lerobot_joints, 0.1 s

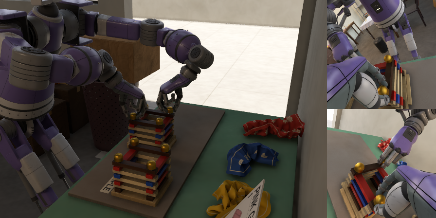R joints 113 40 -104 132 43 -65 73, 415 -25 140, 0 -1 -100, 86 51 -1, 17, tips 15 31 124, 24 63 125, 6 64 125, -10 43 56. L joints 109 18 -94 53 123 -97 -115, 517 77 139, 0 -1 -100, 86 50 0, 17, tips 16 -31 124, 25 -62 125, 6 -64 125, -10 -42 56. Torso joints 443. Base. Camera 922 -1007 634, -34 85 -39, 93 37 1
{"right_j1.pos": 113.2, "right_j2.pos": 40.3, "right_j3.pos": -104.3, "right_j4.pos": 131.6, "right_j5.pos": 43.4, "right_j6.pos": -65.1, "right_j7.pos": 73.2, "right_grip.pos": 18, "right_thumb_x.pos": 15.0, "right_thumb_y.pos": 31.1, "right_thumb_z.pos": 123.9, "right_index_x.pos": 24.0, "right_index_y.pos": 63.4, "right_index_z.pos": 125.3, "right_middle_x.pos": 6.1, "right_middle_y.pos": 63.5, "right_middle_z.pos": 125.2, "right_ring_x.pos": -10.0, "right_ring_y.pos": 42.8, "right_ring_z.pos": 55.7, "left_j1.pos": 109.0, "left_j2.pos": 18.0, "left_j3.pos": -94.5, "left_j4.pos": 53.3, "left_j5.pos": 123.4, "left_j6.pos": -97.0, "left_j7.pos": -114.8, "left_grip.pos": 18, "left_thumb_x.pos": 16.4, "left_thumb_y.pos": -31.2, "left_thumb_z.pos": 123.8, "left_index_x.pos": 24.9, "left_index_y.pos": -62.3, "left_index_z.pos": 125.3, "left_middle_x.pos": 6.1, "left_middle_y.pos": -63.7, "left_middle_z.pos": 124.6, "left_ring_x.pos": -9.8, "left_ring_y.pos": -42.2, "left_ring_z.pos": 56.3, "t1.pos": 442.9, "forward.pos": 0.0, "left.pos": 0.0, "turn_left.pos": 0.0}

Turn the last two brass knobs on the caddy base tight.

{"right_j1.pos": 109.4, "right_j2.pos": 31.0, "right_j3.pos": -100.7, "right_j4.pos": 131.1, "right_j5.pos": 41.7, "right_j6.pos": -89.3, "right_j7.pos": 100.7, "right_grip.pos": 3, "right_thumb_x.pos": 17.6, "right_thumb_y.pos": 54.9, "right_thumb_z.pos": 114.3, "right_index_x.pos": 21.8, "right_index_y.pos": 49.8, "right_index_z.pos": 120.4, "right_middle_x.pos": 5.9, "right_middle_y.pos": 50.9, "right_middle_z.pos": 119.2, "right_ring_x.pos": -10.0, "right_ring_y.pos": 42.4, "right_ring_z.pos": 55.9, "left_j1.pos": 110.5, "left_j2.pos": 7.9, "left_j3.pos": -99.2, "left_j4.pos": 43.2, "left_j5.pos": 117.6, "left_j6.pos": -109.5, "left_j7.pos": -139.8, "left_grip.pos": 2, "left_thumb_x.pos": 16.8, "left_thumb_y.pos": -55.1, "left_thumb_z.pos": 114.8, "left_index_x.pos": 21.9, "left_index_y.pos": -48.4, "left_index_z.pos": 120.3, "left_middle_x.pos": 5.5, "left_middle_y.pos": -52.9, "left_middle_z.pos": 120.2, "left_ring_x.pos": -9.8, "left_ring_y.pos": -41.9, "left_ring_z.pos": 57.0, "t1.pos": 443.6, "forward.pos": -0.1, "left.pos": 0.0, "turn_left.pos": 0.0}
